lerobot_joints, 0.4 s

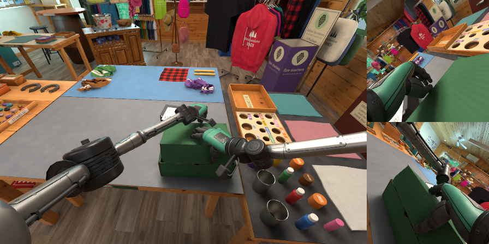R joints 103 42 -134 116 164 26 -67, 461 -27 160, 28 28 -92, 66 64 39, 96, tips 17 -9 123, 21 108 123, 4 107 126, -13 107 122, -28 104 102. L joints 58 5 -66 46 25 -27 33, 688 -29 104, 31 -13 -94, -87 35 -34, 2, tips 14 -40 124, 21 -57 125, 4 -57 125, -13 -58 122, -28 -60 109. Torso joints 352. Base. Head 6 40. Camera 99 8 616, 74 7 -67, 10 -100 0
{"right_j1.pos": 102.6, "right_j2.pos": 42.0, "right_j3.pos": -134.3, "right_j4.pos": 116.4, "right_j5.pos": 163.6, "right_j6.pos": 26.3, "right_j7.pos": -66.6, "right_grip.pos": 100, "right_thumb_x.pos": 17.5, "right_thumb_y.pos": -9.4, "right_thumb_z.pos": 122.8, "right_index_x.pos": 20.7, "right_index_y.pos": 107.6, "right_index_z.pos": 123.3, "right_middle_x.pos": 4.1, "right_middle_y.pos": 106.6, "right_middle_z.pos": 125.6, "right_ring_x.pos": -12.6, "right_ring_y.pos": 106.9, "right_ring_z.pos": 121.7, "right_little_x.pos": -28.0, "right_little_y.pos": 104.3, "right_little_z.pos": 102.3, "left_j1.pos": 58.4, "left_j2.pos": 5.1, "left_j3.pos": -65.6, "left_j4.pos": 46.0, "left_j5.pos": 24.6, "left_j6.pos": -27.2, "left_j7.pos": 33.3, "left_grip.pos": 2, "left_thumb_x.pos": 14.1, "left_thumb_y.pos": -40.1, "left_thumb_z.pos": 123.5, "left_index_x.pos": 20.8, "left_index_y.pos": -57.3, "left_index_z.pos": 125.4, "left_middle_x.pos": 3.9, "left_middle_y.pos": -57.3, "left_middle_z.pos": 125.0, "left_ring_x.pos": -12.8, "left_ring_y.pos": -58.2, "left_ring_z.pos": 121.5, "left_little_x.pos": -27.7, "left_little_y.pos": -59.8, "left_little_z.pos": 108.9, "t1.pos": 351.7, "forward.pos": 0.0, "left.pos": 0.0, "turn_left.pos": 0.0, "pan.pos": 5.6, "tilt.pos": 40.2}

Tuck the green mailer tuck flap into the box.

{"right_j1.pos": 103.3, "right_j2.pos": 41.3, "right_j3.pos": -134.7, "right_j4.pos": 114.9, "right_j5.pos": 163.5, "right_j6.pos": 22.5, "right_j7.pos": -66.9, "right_grip.pos": 90, "right_thumb_x.pos": 13.0, "right_thumb_y.pos": -7.0, "right_thumb_z.pos": 123.3, "right_index_x.pos": 21.8, "right_index_y.pos": 103.2, "right_index_z.pos": 124.5, "right_middle_x.pos": 4.1, "right_middle_y.pos": 106.7, "right_middle_z.pos": 125.6, "right_ring_x.pos": -12.6, "right_ring_y.pos": 106.1, "right_ring_z.pos": 121.7, "right_little_x.pos": -28.2, "right_little_y.pos": 104.4, "right_little_z.pos": 102.7, "left_j1.pos": 57.1, "left_j2.pos": 6.2, "left_j3.pos": -65.2, "left_j4.pos": 49.1, "left_j5.pos": 22.3, "left_j6.pos": -28.5, "left_j7.pos": 35.1, "left_grip.pos": 13, "left_thumb_x.pos": 16.6, "left_thumb_y.pos": -29.6, "left_thumb_z.pos": 125.7, "left_index_x.pos": 20.7, "left_index_y.pos": -57.2, "left_index_z.pos": 126.1, "left_middle_x.pos": 3.9, "left_middle_y.pos": -57.4, "left_middle_z.pos": 125.1, "left_ring_x.pos": -12.8, "left_ring_y.pos": -57.7, "left_ring_z.pos": 121.1, "left_little_x.pos": -27.6, "left_little_y.pos": -59.8, "left_little_z.pos": 108.9, "t1.pos": 351.6, "forward.pos": -0.1, "left.pos": -0.1, "turn_left.pos": 0.0, "pan.pos": 5.5, "tilt.pos": 40.2}
